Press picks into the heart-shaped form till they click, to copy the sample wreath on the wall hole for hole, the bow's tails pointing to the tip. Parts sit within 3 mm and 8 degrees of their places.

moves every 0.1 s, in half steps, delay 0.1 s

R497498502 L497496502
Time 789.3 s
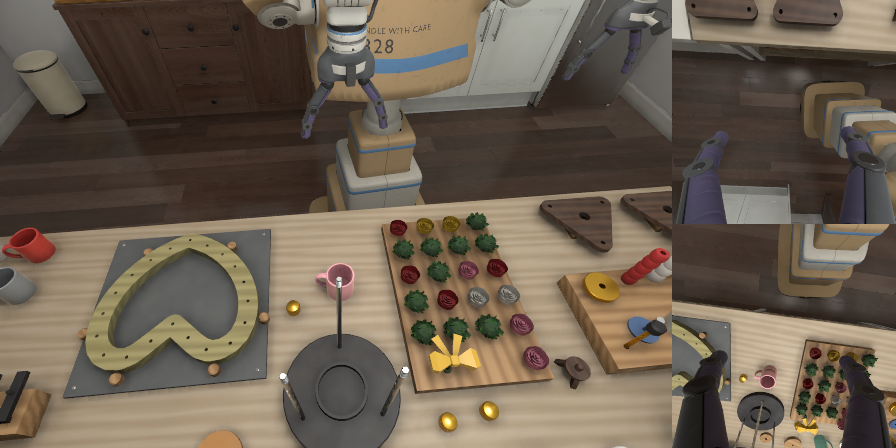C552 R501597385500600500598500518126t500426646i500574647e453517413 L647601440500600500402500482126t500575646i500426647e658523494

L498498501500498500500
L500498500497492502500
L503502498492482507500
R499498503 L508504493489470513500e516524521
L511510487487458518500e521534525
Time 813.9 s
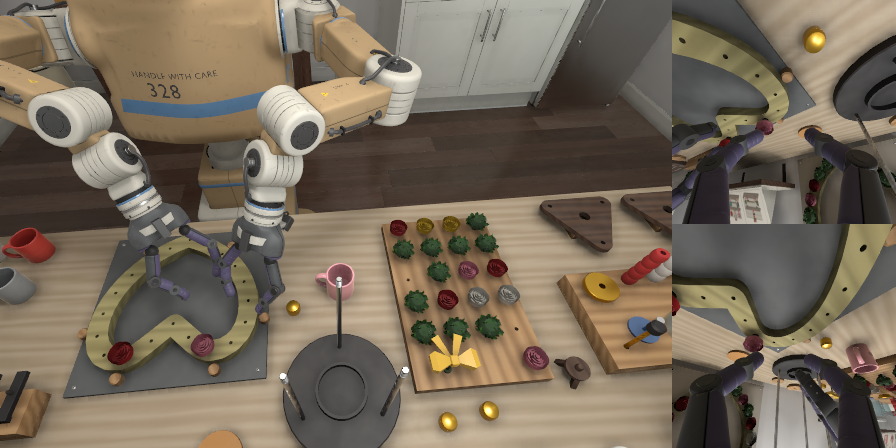C552 R437632324540583461570500571046t500468646i500531647e360554368 L459632316473583451587500451047t500532646i500468647e519577383

B498536500
B498544500
B498552501
B498558501
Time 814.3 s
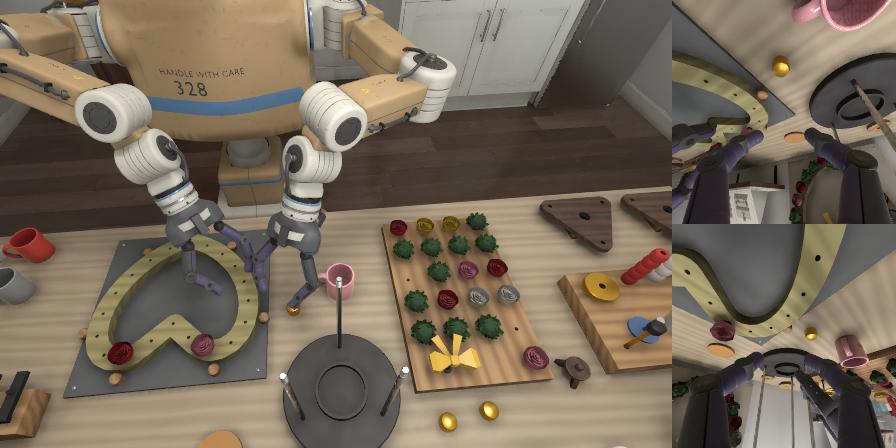C552 R453632326540583461570500571046t500468646i500531647e374554370 L475632318473583451587500451047t500532646i500468647e533577385

B497564501
B497569500
B497572501
B497572501
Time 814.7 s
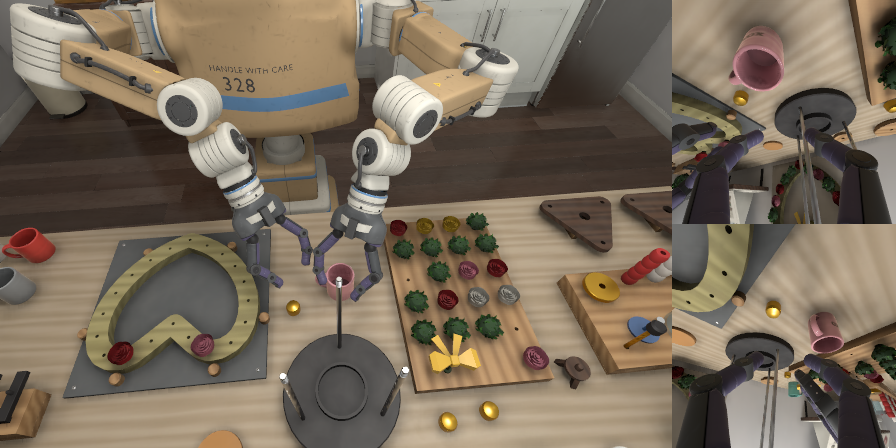C552 R484632331540583461570500571046t500468646i500531647e407554375 L506632323473583451587500451047t500532646i500468647e566577390

B497573501
B497572500
B497572500
B497566501
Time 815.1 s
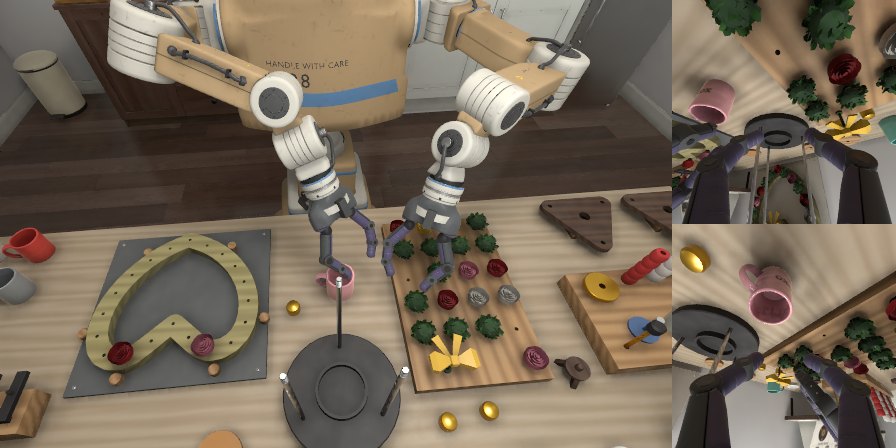C552 R510632334540583461570500571046t500468646i500531647e430554378 L532632326473583451587500451047t500532646i500468647e589577393

B497562501
B497556501
B498550501
B498542500
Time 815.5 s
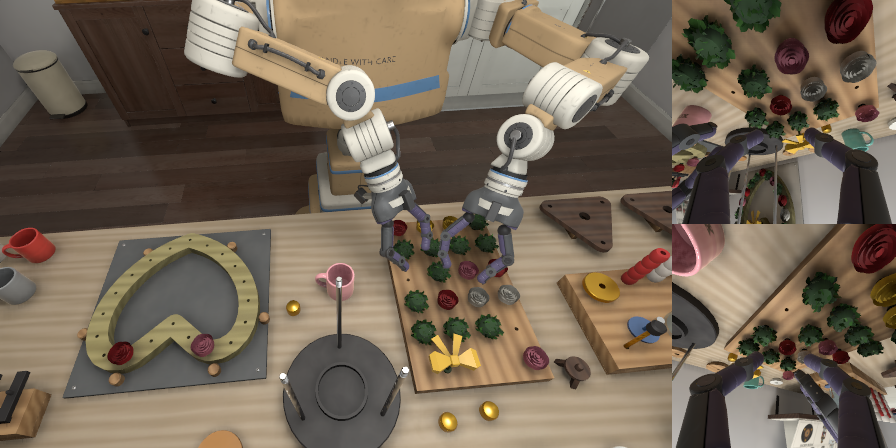C552 R535632338540583461570500572046t500468646i500531647e455554381 L557632330473583451587500452047t500532646i500468647e614577397

B499533500
B499525500
B499515500
hold
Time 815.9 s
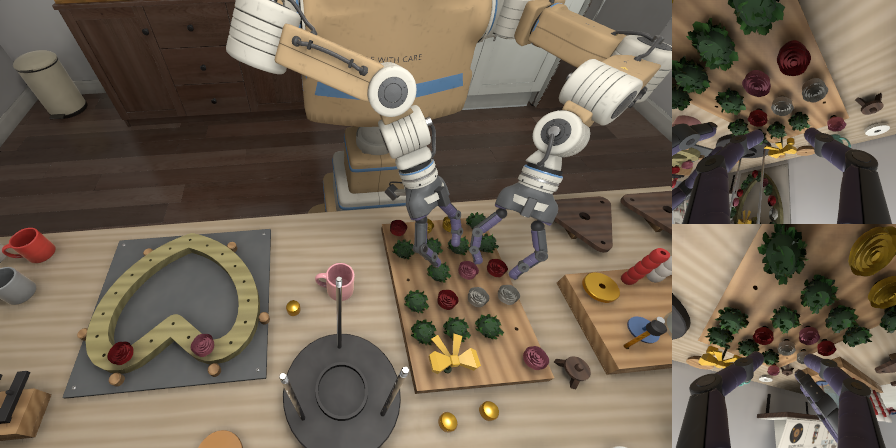C552 R548632340540583461570500572046t500468646i500531647e470554383 L570632332473583451587500452047t500532646i500468647e629577399

hold
hold
hold
hold
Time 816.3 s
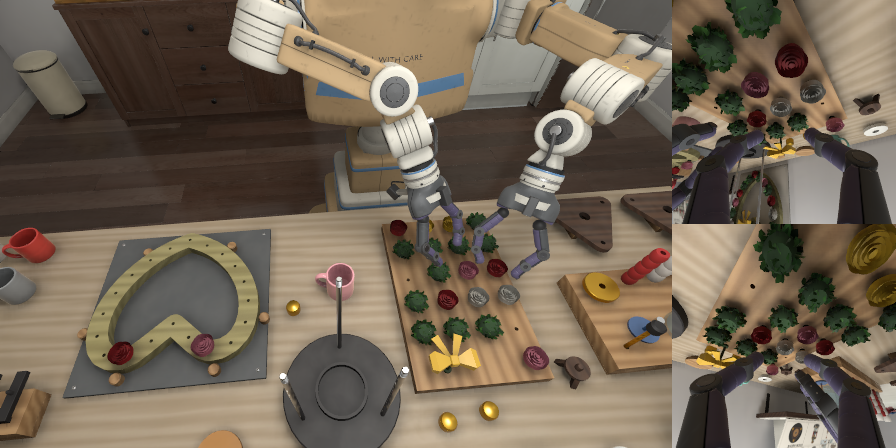C552 R548632340540583461570500572046t500468646i500531647e471554384 L570632332473583451587500452047t500532646i500468647e630577400

hold
hold
R495524498 L529508486
R494554497 L555526472
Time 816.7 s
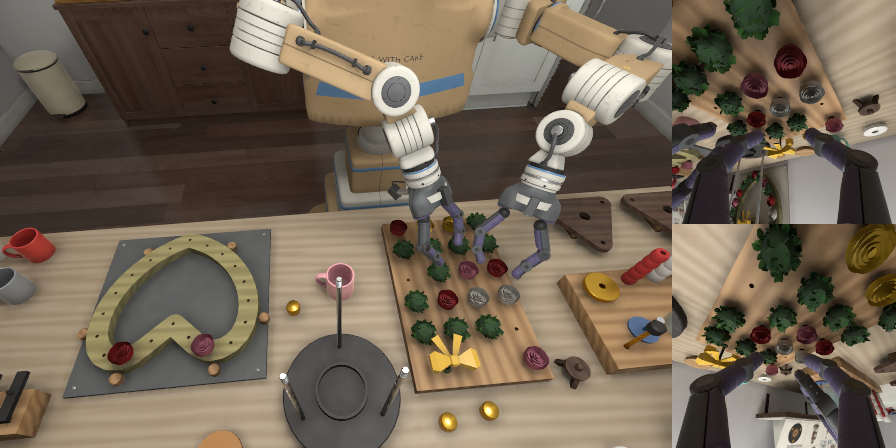C552 R548633340540583461570500572046t500468646i500531647e472554384 L571632332473583451587500451047t500532646i500468647e630577400

R496570497 L552554473500502500500
R498566501 L527574487
R496554505 L510574497
R497540504499502498500 L503558501
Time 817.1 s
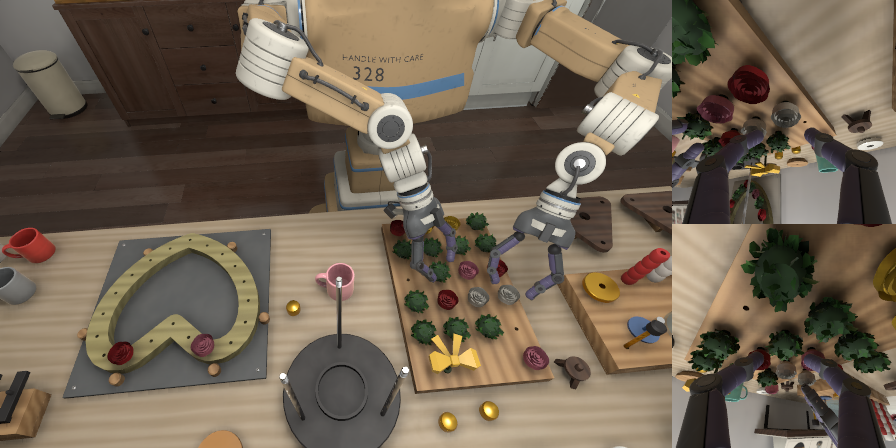C552 R548647339540583461570500572046t500468646i500531647e472562381 L580645327472583452587500451047t500532646i500468647e634582402

R497522504 L499530503
hold
hold
hold
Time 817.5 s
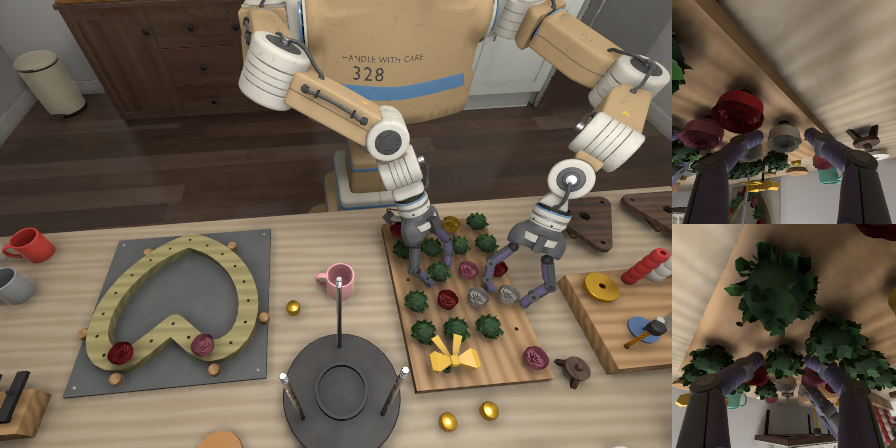C552 R548651339540583460570500571046t500468646i500531647e473566381 L580651327473583451587500451047t500532646i500468647e634587402

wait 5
Rt500504500i500494499 Lt500495500i500505500
hold
Rt500504501i500494500 Lt500495500i500505500
Rt500504500i500495500 Lt500495500i500505500
Rt500505500i500496500 Lt500495500i500505500
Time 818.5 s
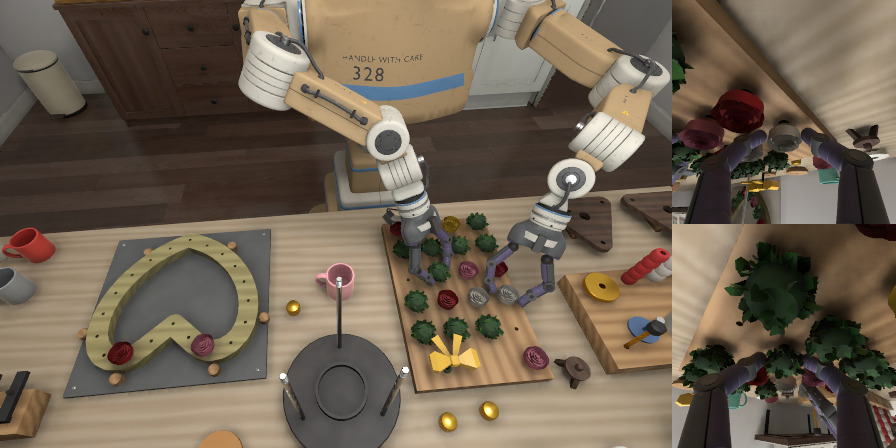C552 R548651339540583460570500571036t500473646i500526647e473566381 L580651327473583451587500451037t500527646i500473647e634587402

Rt500503500i500498500 Lt500499500i500501500
Rt500512496i500483494 Lt500489496i500518494
Rt500523491i500466485 Lt500477490i500535484
Rt500531485i500455474 Lt500469485i500545475
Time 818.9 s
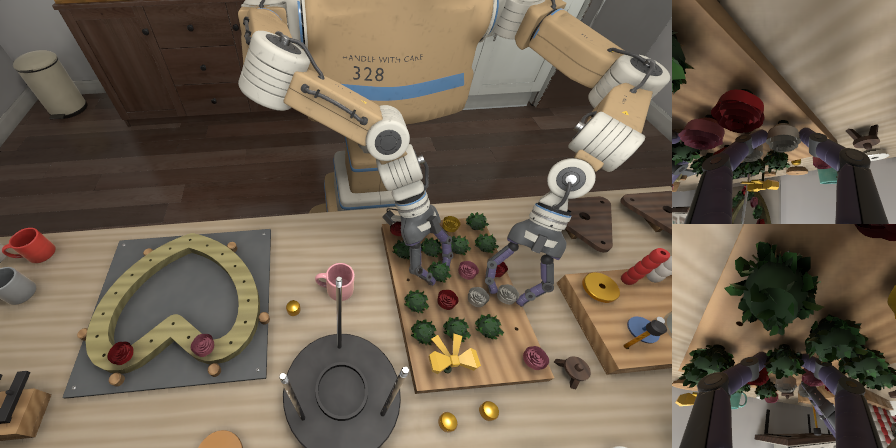C552 R548651339540583460570500571033t500475646i500524647e473566381 L580651327473583451587500451033t500525646i500475647e634587402

Ri500456475
R497484502t500531486i500456475 L497484504t500470486i500544475
R497458502t500530486 L497462504
R493430499 L495434503500504500500
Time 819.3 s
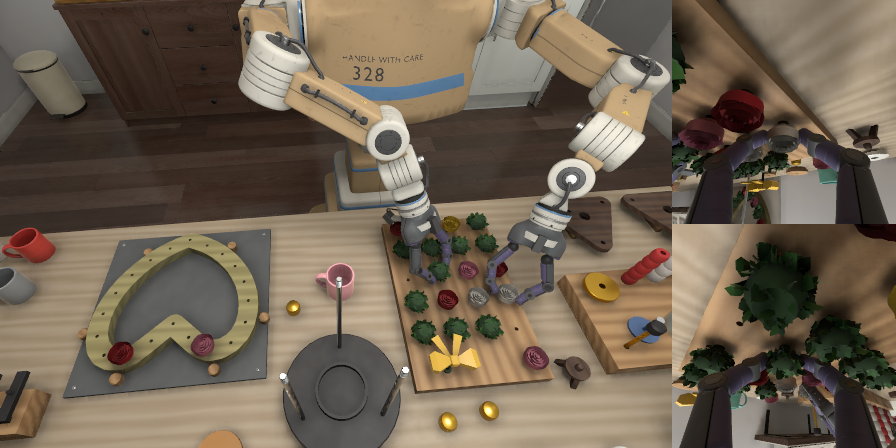C552 R548650339540583460570500571030t500477645i500523646e473566381 L580650327473583451587500451030t500523645i500476646e634587402

R484410495500502500500 L491416505500508500500
R459420484500504500500e466448510 L472418511500512500500
R430450468500504500500 L442436519500514500500
R406478459502504499500 L418458525502516499500
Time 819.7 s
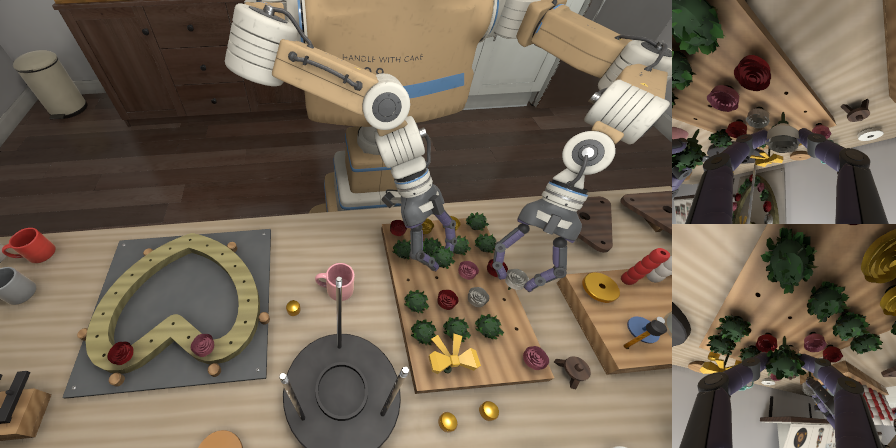C552 R544635337539583459571500570030t500477645i500523646e468556382 L578636328470583452584500446030t500523645i500476646e634579402

R397492455502504499500 L404472529502516499500
R398496456500504500500 L402482530500514500500
R400498457501506502500 L403484531500514500500
R402498456e445504508 L407484531500516500500
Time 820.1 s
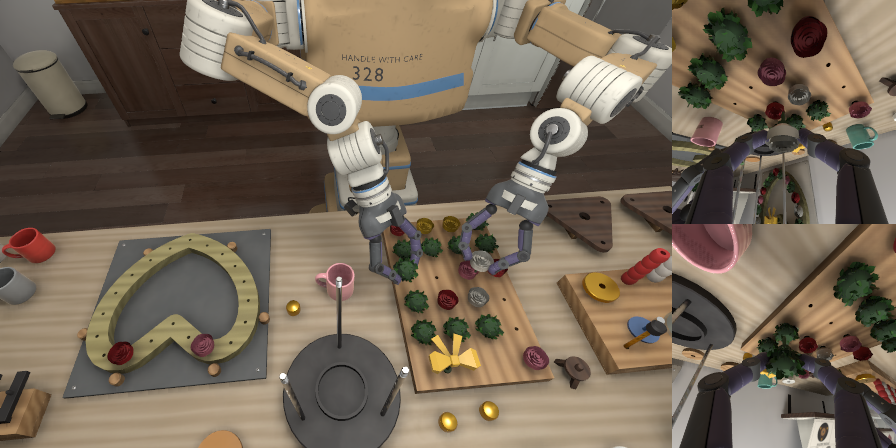C552 R524632328539583459573499568030t500477645i500523646e452555382 L559630333465583456578500438030t500523645i500476646e625575397

R408496458500504500500e450504509 L414486530501516502500
R433496471 L437490523501510502500
R465496487 L468494513
R493496499498502501500 L494496506498502501500
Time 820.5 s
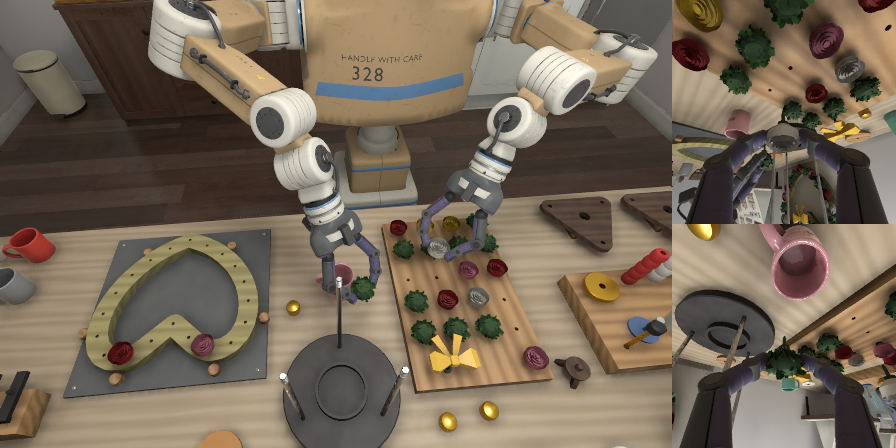C552 R505632319538583458575499566030t500477645i500523646e440556385 L541627338461583460572500430030t500523645i500476646e613574394

L504496503
hold
hold
hold
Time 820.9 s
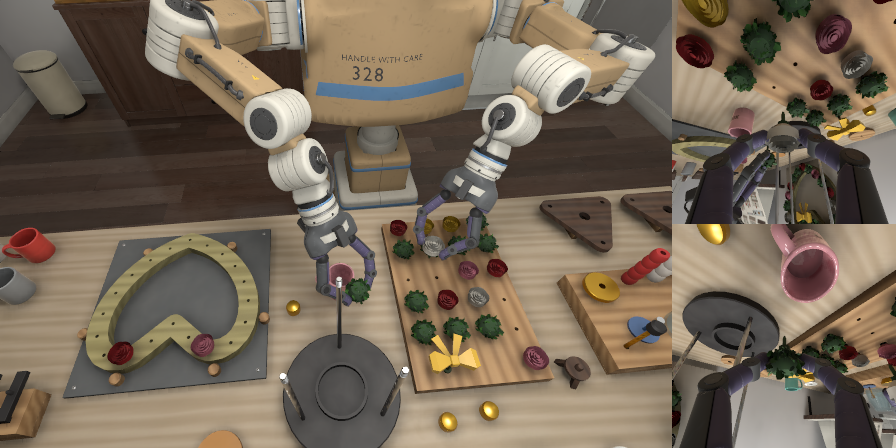C552 R505632319537583457576500565030t500477645i500523646e440556385 L541627338460583460571500430030t500523645i500476646e614574394

hold
R504496503 L505498502
hold
R504496503
hold
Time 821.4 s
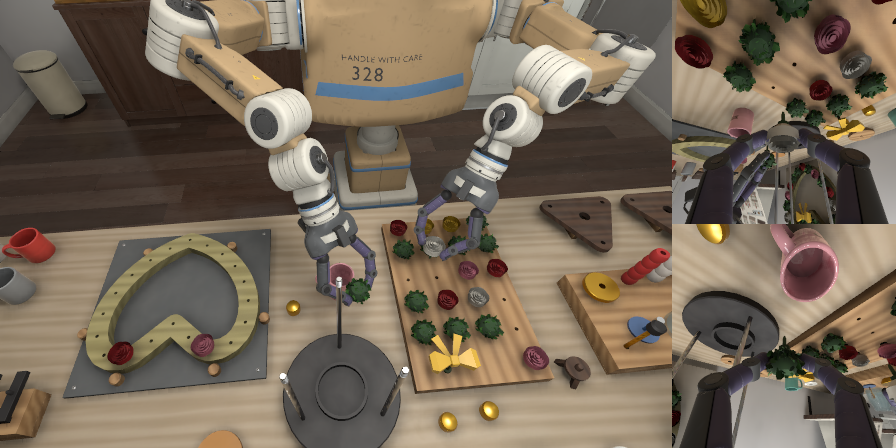C552 R505632319537583457576500565030t500477645i500523646e440556385 L541627338460583460571500430030t500523645i500476646e614574394

R502498503
hold
B500495500
B501485500
B501473499
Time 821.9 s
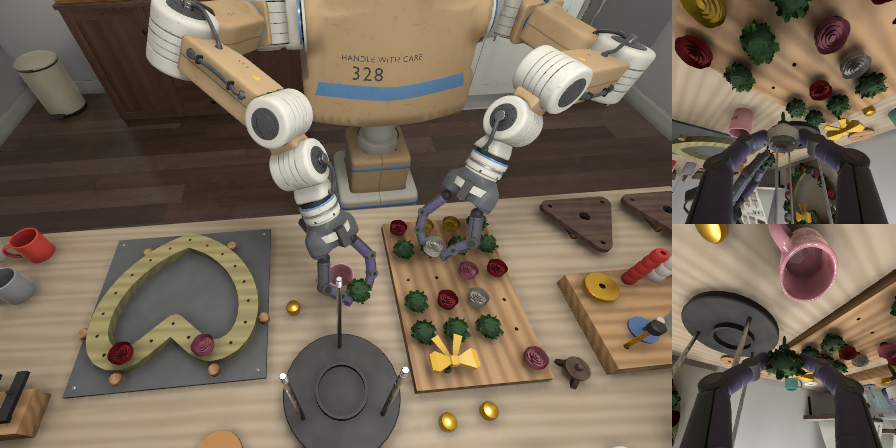C552 R505632319537583457576500565030t500477645i500523646e440556384 L541627338460583460571500430030t500523645i500476646e613574394

B502461499
B502452498
B503444498
B503437498
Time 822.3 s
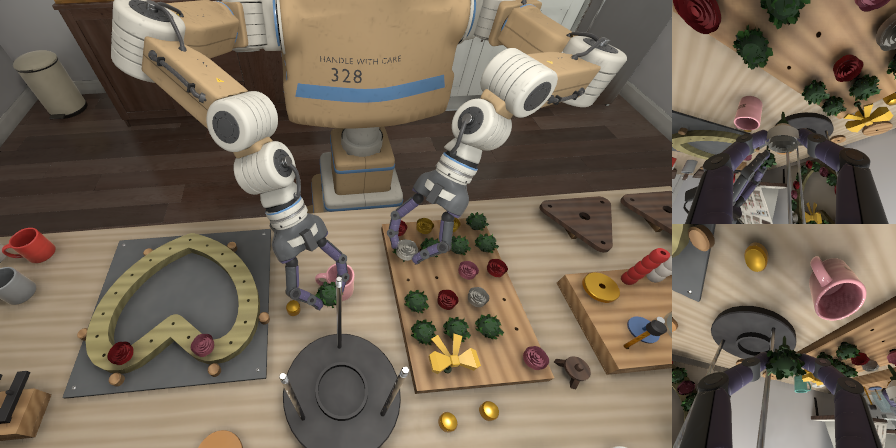C552 R487632317537583457576500565030t500477645i500523646e419556382 L523627336460583460571500430030t500523645i500476646e592574391

B503432498
B503431498
L500496504 B504431498
B503435498
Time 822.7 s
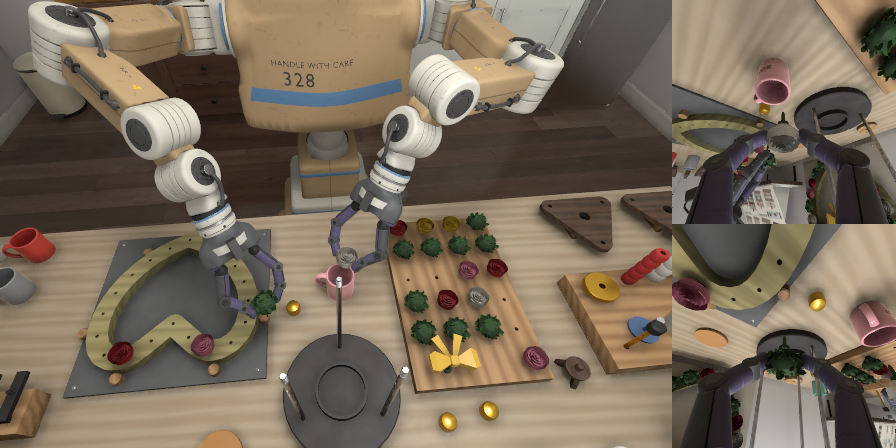C552 R458632313537583457576500565030t500477645i500523646e391556378 L494627332460583460571500429030t500523645i500476646e564574386

B503438498
B502446498
B502457498
B502467499
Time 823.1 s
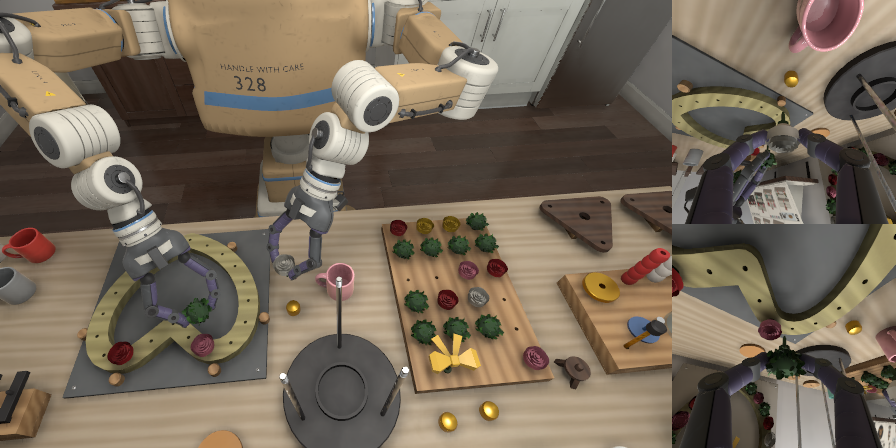C552 R436633310536583457577500564030t500477645i500523646e372556376 L472627329460583461570500429030t500523645i500476646e546574384

B501477499
hold
hold
hold
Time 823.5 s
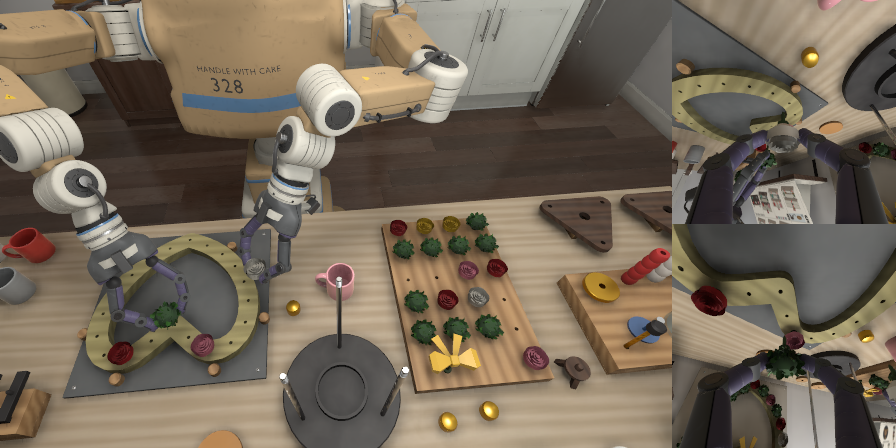C552 R426632309536583457577500564030t500477645i500523646e363556375 L462627327460583461570500429030t500523645i500476646e536574382

hold
hold
hold
hold
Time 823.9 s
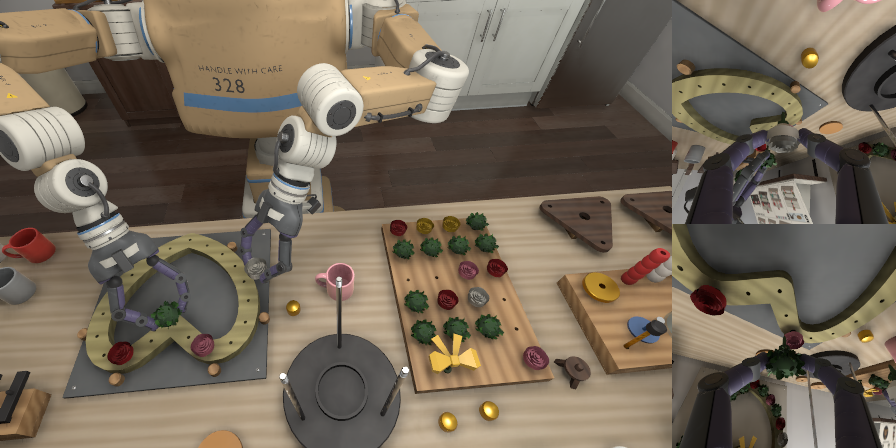C552 R426632309536583457577500564030t500477645i500523646e362556375 L462627327460583461570500429030t500523645i500476646e536574382

hold
R506510499 L479514500
R510524494 L457532497500498500500
R509534495500498500500 L454548496
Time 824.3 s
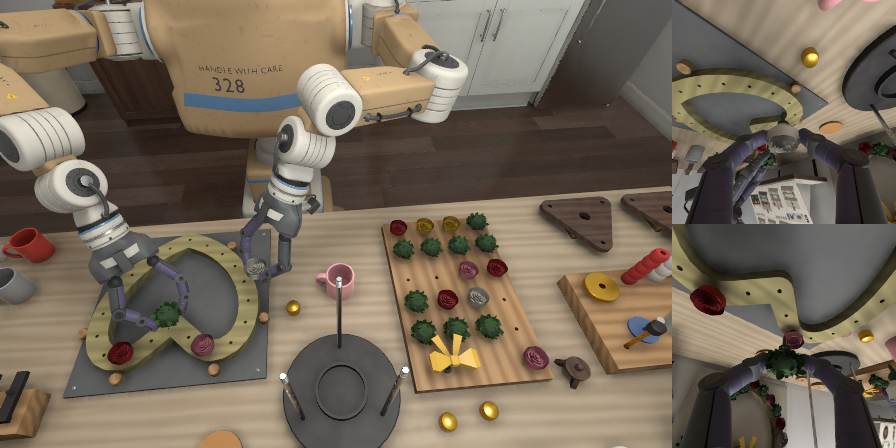C552 R427633308536583457577500564030t500477645i500523646e363556375 L461628327460583461570500429030t500523645i500476646e535574382

R503532498 L467552498
R502528503 L485552502
R502520503 L496538505500498500500
R500512504 L502522503
